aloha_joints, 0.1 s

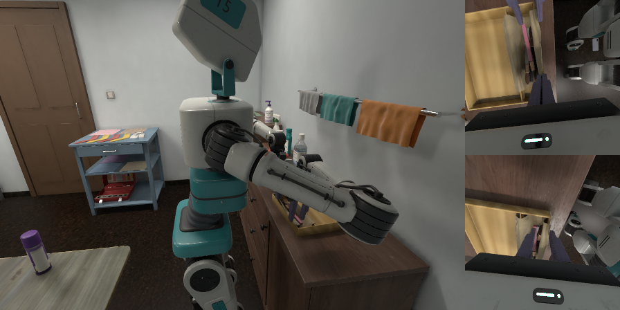R joints 69 37 -90 122 -110 74 -8, 337 -49 60, 1 25 -97, -100 -5 -2, 36. L joints 68 49 -90 128 -108 73 -7, 321 106 63, -1 -24 -97, -100 -5 2, 2. Torso joints 396. Base. Camera -10 -725 588, 14 93 -35, 99 -15 -2
[1.190, 0.848, -1.562, 2.238, -1.887, 1.269, -0.129, 0.01, 1.205, 0.639, -1.571, 2.127, -1.924, 1.293, -0.134, 0.28, 0.396, 0.000, 0.000, 0.000]

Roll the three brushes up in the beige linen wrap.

[1.210, 0.845, -1.545, 2.230, -1.855, 1.283, -0.139, 0.00, 1.205, 0.639, -1.571, 2.127, -1.924, 1.293, -0.133, 0.28, 0.396, 0.000, 0.000, 0.000]
